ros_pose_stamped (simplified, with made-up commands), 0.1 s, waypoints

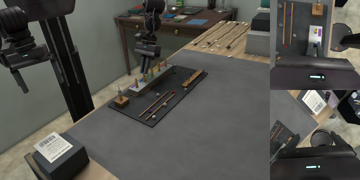R 460 -52 220, 16 7 -99, -16 -98 -10, 110. L 316 343 89, 21 -36 -91, -86 -51 0, 12. Base. Camera 1133 91 539, -82 20 -54, 31 94 -13
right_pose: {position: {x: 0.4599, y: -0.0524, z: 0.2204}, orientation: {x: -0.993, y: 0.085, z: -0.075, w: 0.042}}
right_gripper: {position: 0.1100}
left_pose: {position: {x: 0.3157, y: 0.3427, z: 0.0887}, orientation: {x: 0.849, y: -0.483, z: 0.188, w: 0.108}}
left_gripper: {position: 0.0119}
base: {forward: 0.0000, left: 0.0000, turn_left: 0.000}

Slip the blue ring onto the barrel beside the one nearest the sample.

right_pose: {position: {x: 0.4599, y: -0.0530, z: 0.2209}, orientation: {x: -0.993, y: 0.083, z: -0.070, w: 0.037}}
left_pose: {position: {x: 0.3195, y: 0.3378, z: 0.0882}, orientation: {x: 0.860, y: -0.488, z: 0.126, w: 0.076}}
left_gripper: {position: 0.0003}
base: {forward: 0.0000, left: -0.0003, turn_left: -0.001}
